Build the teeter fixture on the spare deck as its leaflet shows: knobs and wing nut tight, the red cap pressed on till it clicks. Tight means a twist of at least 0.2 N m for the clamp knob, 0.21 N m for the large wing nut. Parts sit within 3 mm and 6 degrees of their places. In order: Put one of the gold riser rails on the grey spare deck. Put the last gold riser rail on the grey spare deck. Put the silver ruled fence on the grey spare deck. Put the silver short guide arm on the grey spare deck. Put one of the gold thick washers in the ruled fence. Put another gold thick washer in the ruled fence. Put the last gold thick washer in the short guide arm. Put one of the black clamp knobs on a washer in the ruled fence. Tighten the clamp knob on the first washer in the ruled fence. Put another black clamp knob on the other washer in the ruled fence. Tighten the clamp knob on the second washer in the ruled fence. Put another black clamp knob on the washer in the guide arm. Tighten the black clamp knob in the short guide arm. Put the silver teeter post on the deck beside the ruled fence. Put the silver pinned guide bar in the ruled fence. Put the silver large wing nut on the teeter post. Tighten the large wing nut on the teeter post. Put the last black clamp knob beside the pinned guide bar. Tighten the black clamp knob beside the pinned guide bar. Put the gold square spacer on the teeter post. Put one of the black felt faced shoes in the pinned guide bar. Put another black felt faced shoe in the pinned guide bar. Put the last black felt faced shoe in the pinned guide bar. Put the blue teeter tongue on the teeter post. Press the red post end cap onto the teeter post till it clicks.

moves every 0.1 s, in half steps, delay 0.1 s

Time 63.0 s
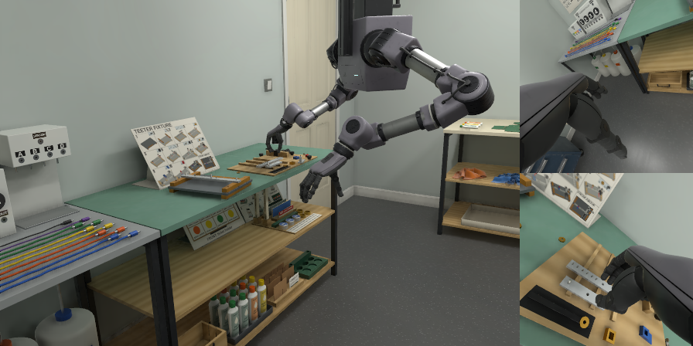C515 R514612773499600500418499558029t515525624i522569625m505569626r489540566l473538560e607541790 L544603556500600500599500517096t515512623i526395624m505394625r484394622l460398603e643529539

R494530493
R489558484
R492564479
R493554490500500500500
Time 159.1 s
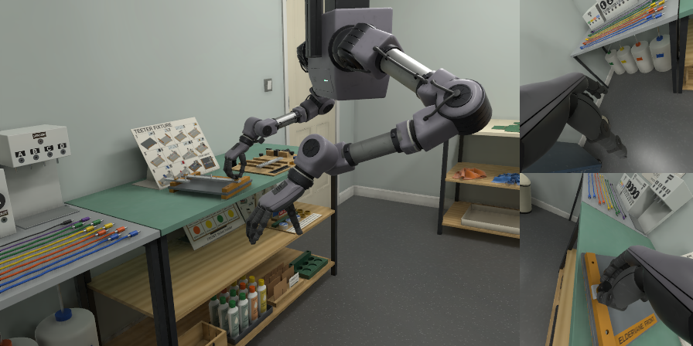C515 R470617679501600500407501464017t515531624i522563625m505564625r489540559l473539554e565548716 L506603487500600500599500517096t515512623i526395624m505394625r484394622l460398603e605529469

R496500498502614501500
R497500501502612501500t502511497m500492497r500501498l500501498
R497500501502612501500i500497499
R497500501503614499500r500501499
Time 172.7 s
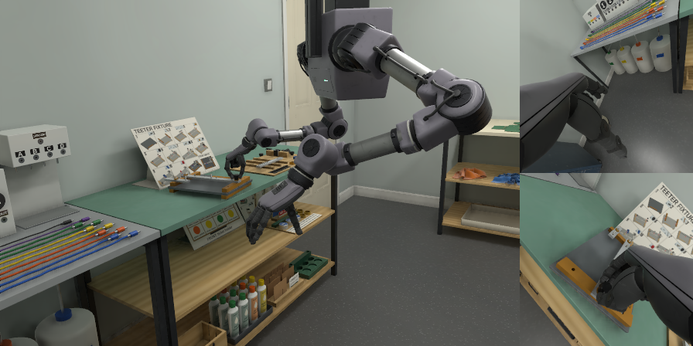C515 R470618678500600500405500532018t515530624i522561625m505564625r489540565l473538558e574570686 L506603486500600500599500517096t515512623i526395624m505394625r484394622l460398603e605529469

R500500500500530500500t502517495i499491497m500491497r500500497l500500498
R501500503500530500500t504520494i499490497m500489496r500500497l500500498
R501500503500532500500t505523492i499489496m500488495l500500498
R501500503501532498500t506525490i499488495m500486494r500500497l500500498
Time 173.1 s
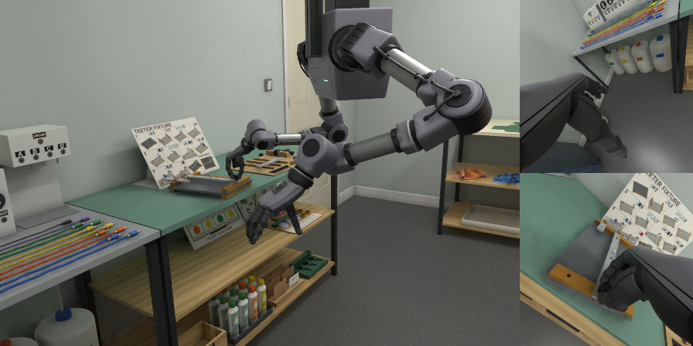C515 R469618678500600500415500553016t513530624i522560625m505564625r489540561l473538555e572574676 L506603486500600500599500517096t515512623i526395624m505394625r484394622l460398603e605529469

R502500501501532498500t506528488i499486494m500485493l500501498
R502500501501530498500t506528489i499486495r500501497l500501498
R502500501502530501500l500501498
R501500503502530501500r500501498l500501498
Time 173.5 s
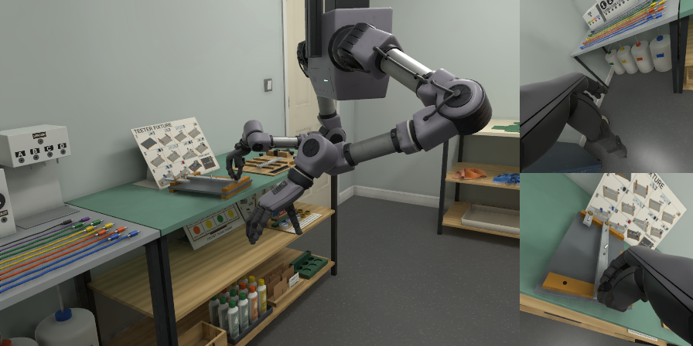C515 R469618678500600500429500571016t514531624i522560625m505564625r488541558l473538553e569578668 L506603486500600500599500517096t515512623i526395624m505394625r484394622l460398603e605529469

R502500501500532500500
R502500501501530498500
R502500501501522498500r500501499l500501499
R502500501500516500500
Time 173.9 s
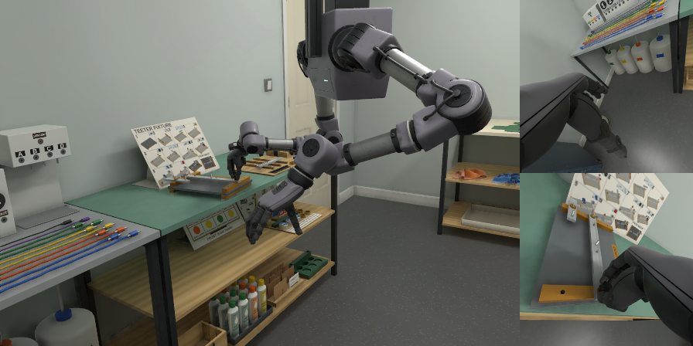C515 R469618678500600500446500584016t514531624i522560625m505564625r488541557l472539551e565580662 L506603486500600500599500517096t515512623i526395624m505394625r484394622l460398603e605529469

R504500502500512500500
R502500501501510498500
R502500501501510498500
R504500502498510499500
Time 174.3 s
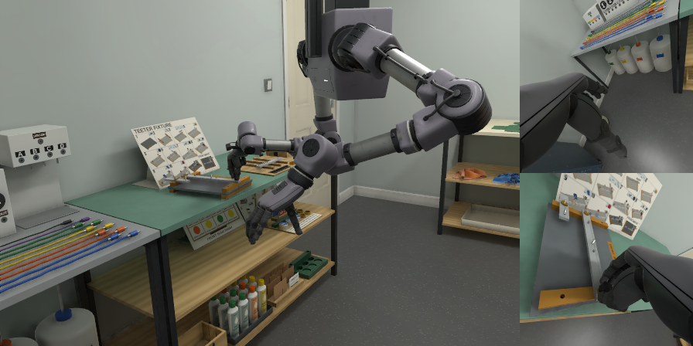C515 R469618679500600501454500589016t513531624i522560625m505564625r488542556l472540551e562581659 L506603486500600500599500517096t515512623i526395624m505394625r484394622l460398603e605529469

Rt508528489m500484493r500501500
R504500502500504500500
hold
hold
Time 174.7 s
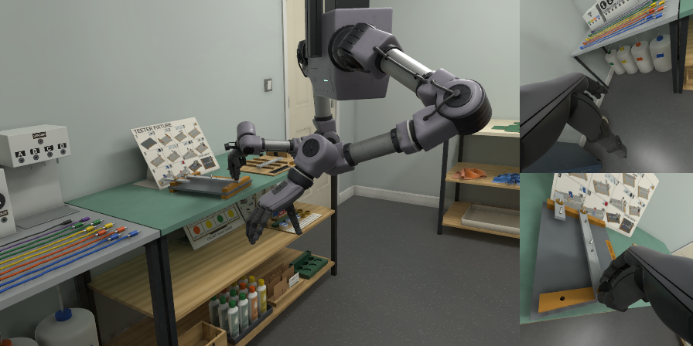C515 R469618679500600500457500590016t514531624i522560625m505564625r488543556l472540551e561581659 L506603486500600500599500517096t515512623i526395624m505394625r484394622l460398603e605529469

R502500501500500500500
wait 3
R500500500t509528489i499487495
hold
hold
R502500501
Rt506526490m500485493
Rt503513496i499494498m500493497
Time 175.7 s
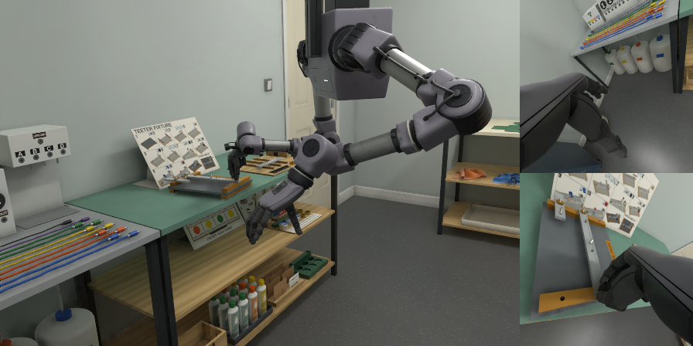C515 R469618679500600500457500590016t516531624i522560625m505564625r488543556l472540551e561581659 L506603487500600500599500517096t515512623i526395624m505394625r484394622l460398603e605529469

Rt499500500i500500501m500500501
Rt500499500i500501500m500501500
hold
Rt501500499i500501499m500501499
Rt501499500i500501500m500501500
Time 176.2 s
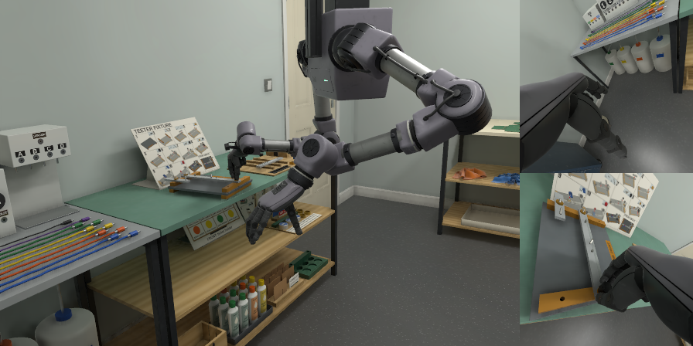C515 R469618679500600500457500590020t515528624i522562625m505566625r488543556l472540551e561581659 L506603487500600500599500517096t515512623i526395624m505394625r484394622l460398603e605529469

Rt500496500i501505500m500505500r500499501l500500501
Rt500496500i501507500r500498505l500499504
Ri501507500m500503500r500497507
Rt500499500i500503500m500499500r500498507l500499504
Rr500499505l500499504
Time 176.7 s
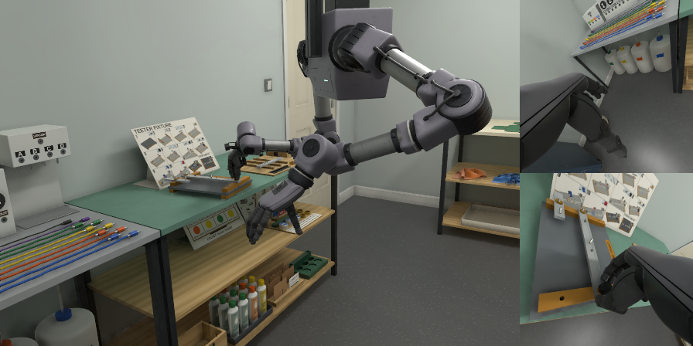C515 R469618679500600500457500590030t515525624i522569625m505570625r488541560l473539554e561581659 L506603487500600500599500517096t515512623i526395624m505394625r484394622l460398603e605529469

Ri500499500r500500503l500499504
Rr500500502l500499504
hold
hold
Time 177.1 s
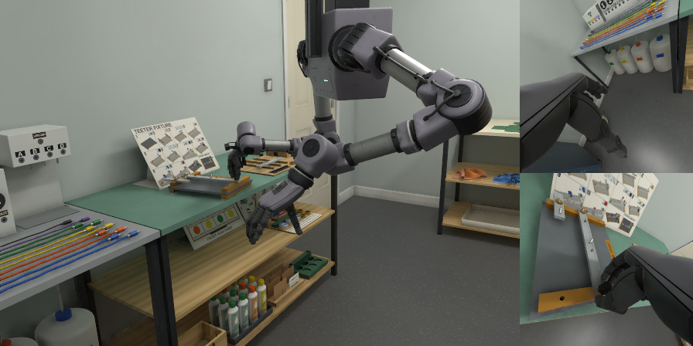C515 R469618679500600500457500590029t515524624i522569625m505568625r489540565l473538559e561581659 L506603487500600500599500517096t515512623i526395624m505394625r484394622l460398603e605529469

R502498501
R504496500501498498500
R504498500501496498500
R502500501500496500500
R500500500500480500500
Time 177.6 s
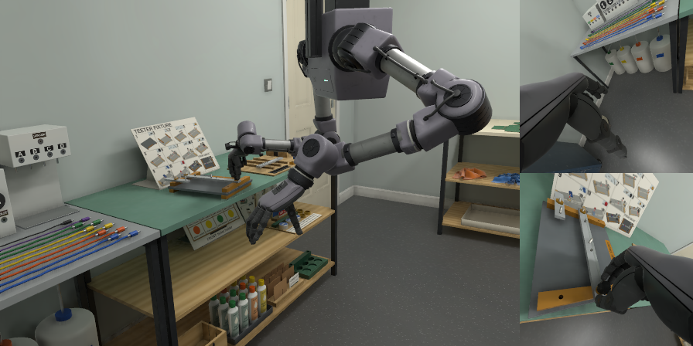C515 R470617679500600500456500590029t515524624i522569625m505568625r489540566l473538560e562581659 L506603487500600500599500517096t515512623i526395624m505394625r484394622l460398603e605529469

R500500500500458500500
R502500501500438500500
R502498501500424500500
R500498500498414499500
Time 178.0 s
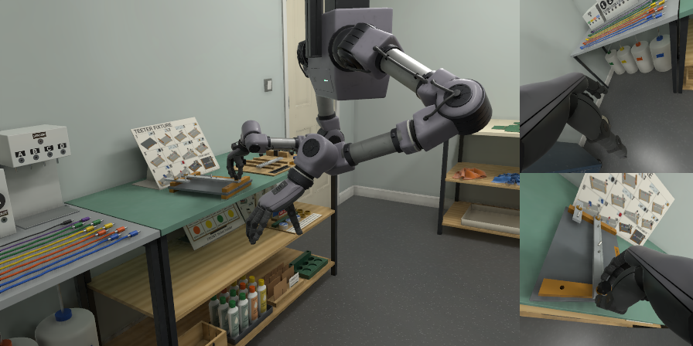C515 R470617679501600501433500574029t515524624i522569625m505568625r489540566l473538560e568579666 L506603486500600500599500517096t515512623i526395624m505394625r484394622l460398603e605529469

R500500500497414501500
R503498499497422501500
R503498499497438501500
R501500498497458501500
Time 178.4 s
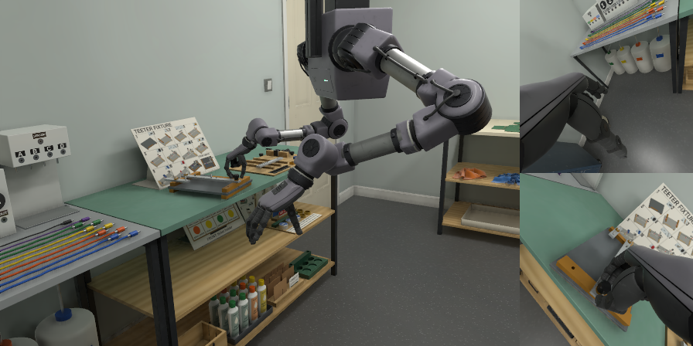C515 R470617679501600501402501522029t515524624i522569625m505568625r489540566l473538560e574568689 L506603487500600500599500517096t515512623i526395624m505394625r484394622l460398603e605529469

R500500500
hold
R500500500500500500500
R500500500
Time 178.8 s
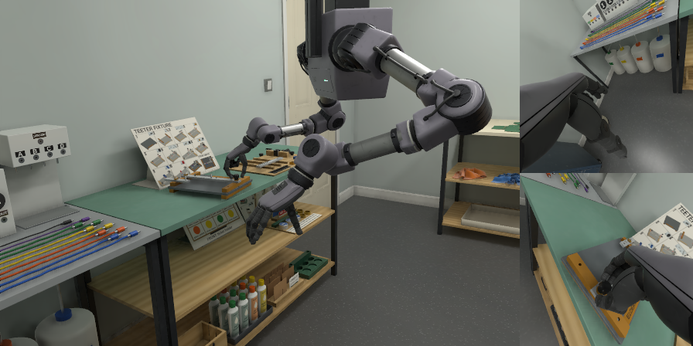C515 R470617678500600500400500504029t515524624i522569625m505568625r489540566l473538560e574563698 L506603487500600500599500517096t515512623i526395624m505394625r484394622l460398603e605529469

hold
Rt500499500
Rt500503500i500497500m500496500
R497500501t500504500i500496500m500495500
Ri500496500m500495500
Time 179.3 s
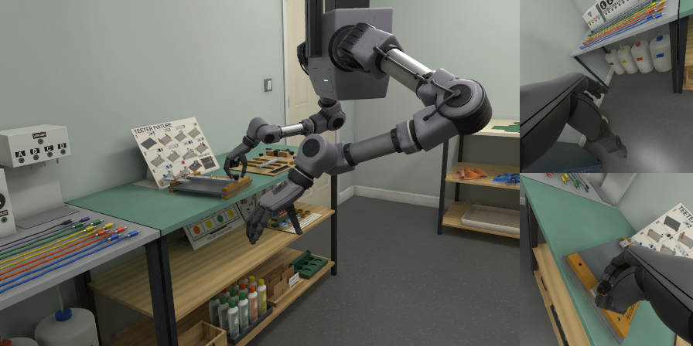C515 R470617678500600501400500504027t516525624i522568625m505567625r489540566l473538560e574563698 L506603487500600500599500517096t515512623i526395624m505394625r484394622l460398603e605529469

Rt499503500i500496500m500495500
R500500500t499503500i500496500m500500499
Ri500495500m500500499
R500500500500502500500t500499500i500497500
R500500500500504500500t501510497i500495498m500492498r500500499l500500499
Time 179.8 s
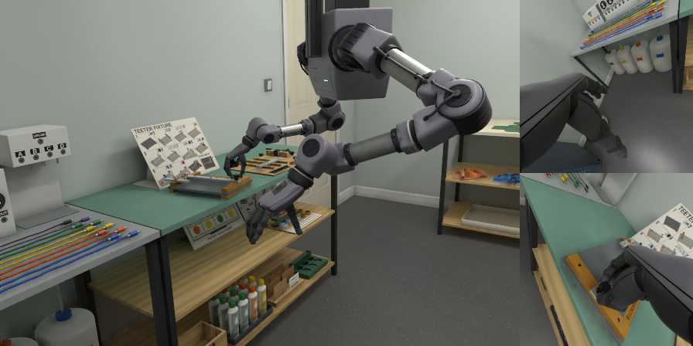C515 R470617679500600500400500504020t515529624i522563626m505565625r489540566l473538560e573563698 L506603487500600500599500517096t515512623i526395624m505394625r484394622l460398603e605529469

R500500500500510500500t502520493i499491496m500489496r500500497l500500497
R502500501500520500500t502519494i499492497m500490497
R500500500500528500500t502520494i499491497m500490496r500500497
R500500500500530500500m500489496r500500497l500500498
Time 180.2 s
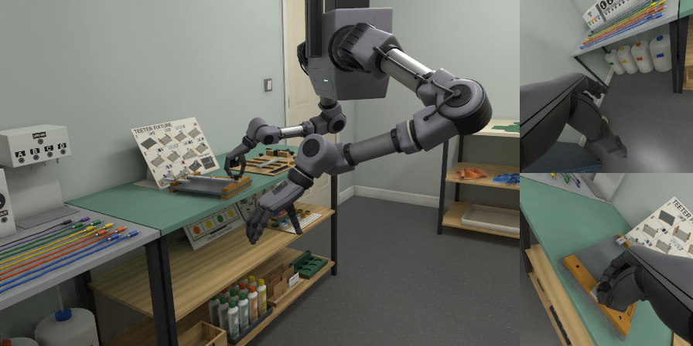C515 R470617678500600500401500514017t514531623i522562625m505563625r489540563l473538557e574565694 L506603486500600500599500517096t515512623i526395624m505394625r484394622l460398603e605529469

R500500500500530500500t504522493i499490497m500487495l500500498
R501500503500530500500t505525490i499489496m500486494r500500497l500500498
R501500503501528498500t507528489i499488496m500484493r500501497l500500498
R501500503503528499500l500501498
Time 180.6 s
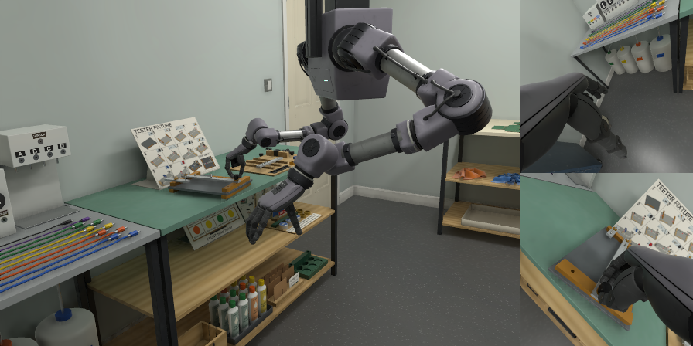C515 R470617678500600500407500536016t512531624i522560625m505564625r489540560l473538555e574571685 L506603486500600500599500517096t515512623i526395624m505394625r484394622l460398603e605529469

R501500503502526501500r500501498l500501498
R501500503500518500500r500501498l500501498
R503500503501512498500
R503500503501510498500t510528488m500483492r500501499l500501498
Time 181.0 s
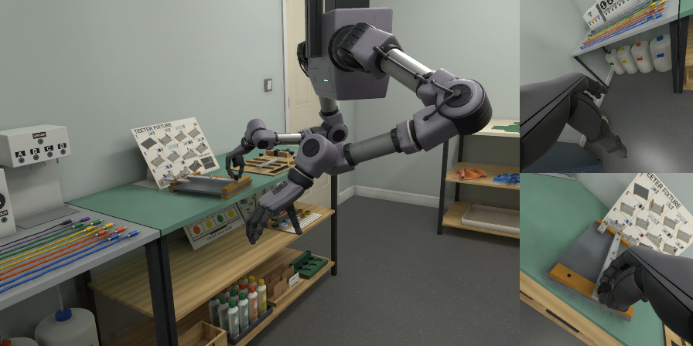C515 R469617678500600500413500550016t511531624i522560625m505564625r488542557l473539552e572574677 L506603486500600500599500517096t515512623i526395624m505394625r484394622l460398603e605529469

R501500503500510500500
R503500503500512500500
R501500503501512498500
R501500503501510498500
